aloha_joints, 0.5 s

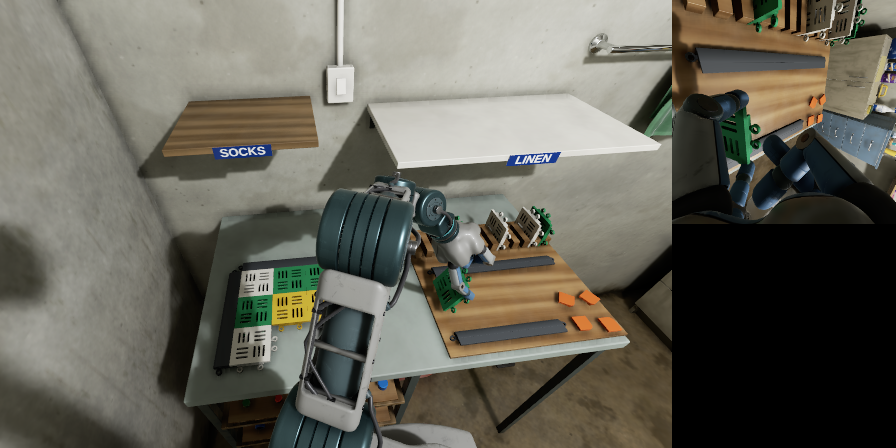R joints -64 91 27 98 43 26 80, 449 -251 973, -3 -68 -74, -72 -50 48, 35, tips 0 -71 158, -24 0 96, 0 -17 125, -75 0 160. Torso joints 561. Base. Camera 22 151 1540, 73 -11 -67, -15 -99 0
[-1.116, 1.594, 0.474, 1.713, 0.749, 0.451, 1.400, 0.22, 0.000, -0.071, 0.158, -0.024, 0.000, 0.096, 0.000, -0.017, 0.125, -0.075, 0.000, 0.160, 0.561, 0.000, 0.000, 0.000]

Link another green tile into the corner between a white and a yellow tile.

[-1.234, 1.632, 0.302, 1.874, 0.548, 0.751, 1.575, 0.13, 0.000, -0.062, 0.159, -0.023, 0.000, 0.098, 0.000, -0.020, 0.121, -0.061, 0.000, 0.162, 0.561, 0.000, 0.000, 0.000]
